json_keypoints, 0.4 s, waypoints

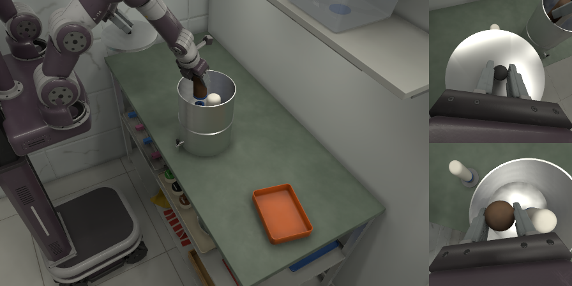R 515 -194 261, 42 17 -89, 37 -93 0, 47. L 395 116 344, 56 -37 -74, -56 -83 0, 27. Base. Camera -35 -1073 1051, 40 55 -73, 84 -55 4
{"right": {"points": [465.6, -214.1, 368.8, 503.1, -162.8, 261.6, 527.7, -225.6, 261.4]}, "left": {"points": [327.9, 160.6, 433.2, 381.9, 96.3, 344.4, 408.0, 135.2, 344.5]}, "base": [0.0, 0.0, 0.000]}

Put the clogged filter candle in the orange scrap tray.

{"right": {"points": [451.0, -237.5, 455.8, 504.3, -188.0, 356.1, 523.4, -242.1, 356.0]}, "left": {"points": [328.1, 160.7, 433.2, 389.6, 107.4, 344.4, 400.9, 124.2, 344.5]}, "base": [0.3, -0.8, 0.000]}
